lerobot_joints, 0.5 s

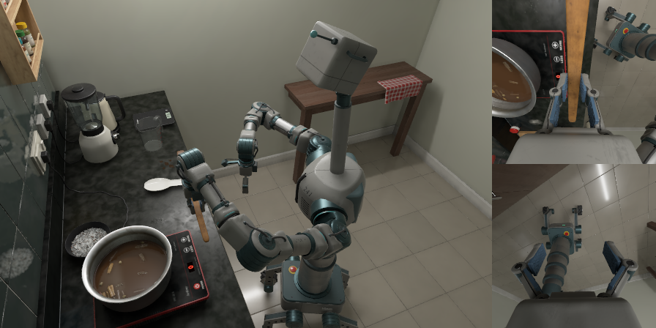R joints 102 43 -81 129 -78 98 -93, 360 -130 182, 0 0 -100, 0 -100 0, 96. L joints 131 36 -95 83 117 -107 -17, 503 193 385, 2 -3 -100, -92 -38 0, 21. Torso joints 275. Base. Camera 283 935 1271, 5 -74 -67, -100 -7 0
{"right_j1.pos": 101.8, "right_j2.pos": 42.9, "right_j3.pos": -80.6, "right_j4.pos": 129.3, "right_j5.pos": -78.2, "right_j6.pos": 97.6, "right_j7.pos": -92.5, "right_grip.pos": 100, "left_j1.pos": 131.3, "left_j2.pos": 35.6, "left_j3.pos": -94.8, "left_j4.pos": 82.9, "left_j5.pos": 117.4, "left_j6.pos": -106.7, "left_j7.pos": -16.7, "left_grip.pos": 22, "t1.pos": 275.0, "forward.pos": 0.0, "left.pos": 0.0, "turn_left.pos": 0.0}

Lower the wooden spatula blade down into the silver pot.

{"right_j1.pos": 101.8, "right_j2.pos": 42.9, "right_j3.pos": -80.5, "right_j4.pos": 129.3, "right_j5.pos": -78.2, "right_j6.pos": 97.6, "right_j7.pos": -92.5, "right_grip.pos": 100, "left_j1.pos": 131.3, "left_j2.pos": 35.7, "left_j3.pos": -94.7, "left_j4.pos": 83.0, "left_j5.pos": 117.4, "left_j6.pos": -106.7, "left_j7.pos": -16.7, "left_grip.pos": 1, "t1.pos": 275.0, "forward.pos": 1.0, "left.pos": 5.9, "turn_left.pos": 0.3}
